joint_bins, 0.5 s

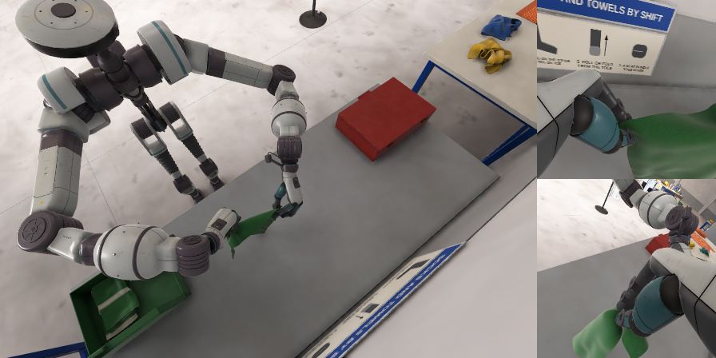R joints 109 29 -85 78 125 -78 -69, 727 6 1106, -3 5 -100, -43 90 6, 0, tips 23 44 153, 30 64 155, 6 60 153. L joints 63 52 -39 105 67 -51 56, 771 186 1050, 5 -68 -74, -100 -7 0, 0, tips 19 -47 154, 30 -63 155, 6 -62 154. Torso joints 499. Base. Camera 1030 34 1988, -38 20 -90, 59 80 -7

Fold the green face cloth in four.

124 139 123 141 114 168 170 0 128 128 128 128 128 128 128 128 128 164 122 116 130 110 76 130 0 128 128 128 128 128 128 128 128 128 128 128 128 128
